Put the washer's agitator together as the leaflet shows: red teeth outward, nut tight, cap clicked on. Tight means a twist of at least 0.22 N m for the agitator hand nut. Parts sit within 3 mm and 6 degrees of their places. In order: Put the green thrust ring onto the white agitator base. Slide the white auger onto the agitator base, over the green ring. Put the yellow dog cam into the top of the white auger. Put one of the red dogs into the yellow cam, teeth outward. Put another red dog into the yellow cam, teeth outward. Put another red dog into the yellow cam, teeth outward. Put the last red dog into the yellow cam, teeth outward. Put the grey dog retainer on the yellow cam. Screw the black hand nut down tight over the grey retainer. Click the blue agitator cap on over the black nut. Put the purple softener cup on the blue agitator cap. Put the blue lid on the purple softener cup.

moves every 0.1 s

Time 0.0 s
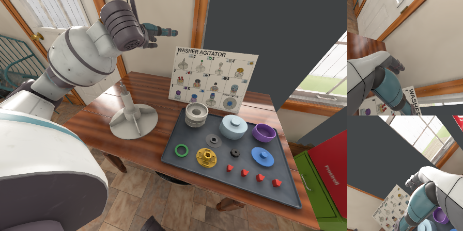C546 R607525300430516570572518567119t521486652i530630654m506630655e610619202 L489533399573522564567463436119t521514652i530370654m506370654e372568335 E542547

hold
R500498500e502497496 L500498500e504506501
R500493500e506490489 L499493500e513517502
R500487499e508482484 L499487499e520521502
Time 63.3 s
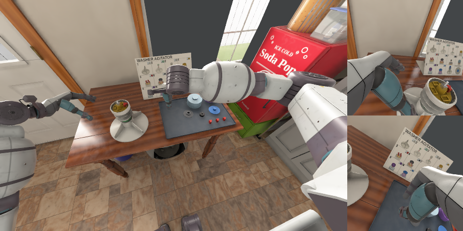C551 R496613364498600501482499598012t521536653i523581655m509555592e615566333 L394609352567571521530500405119t521514652i530370654m506370654e376625214 E483551

R555513502499499499500e553490467
R554514502e551489464
R554514502500499500500e548487462
R555516501500499500500e547486459
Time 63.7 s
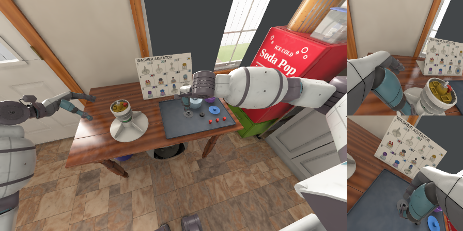C551 R519619365499600501480499598012t521536653i523581655m509555592e637561318 L394609352567571521530500405119t521514652i530370654m506370654e376625214 E483551

R555516502e542483459
R554515502500499500500
R553517502
R553517502499499500500
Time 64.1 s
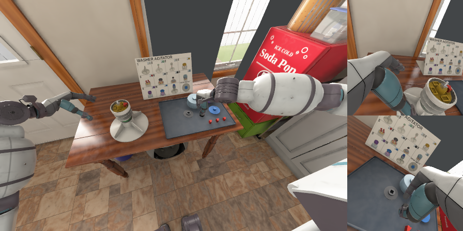C551 R542626366499600500478499598012t521536653i523581655m509555592e654553300 L394609352567571521530500405119t521514652i530370654m506370654e376625214 E483551

R553518502499499499500
R551520502500499499500
R546522502500499500500
R534521501
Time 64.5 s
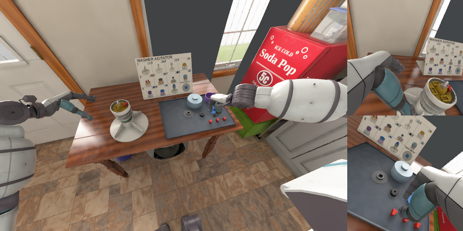C551 R561634367500600500477500597012t521536653i523581655m509555592e664546285 L394609352567571521530500405119t521514652i530370654m506370654e376625214 E483551

R522518501
R510511501
hold
R499501499
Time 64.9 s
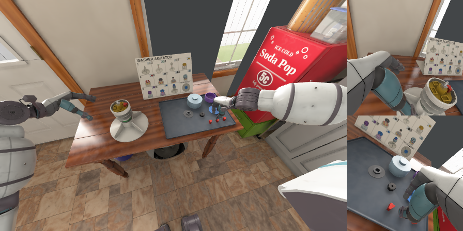C551 R567639367500600500477500597012t521536653i523581655m509555592e665545282 L394609352567571521530500405119t521514652i530370654m506370654e376625214 E483551

hold
R499501499
R495508499
R490516497
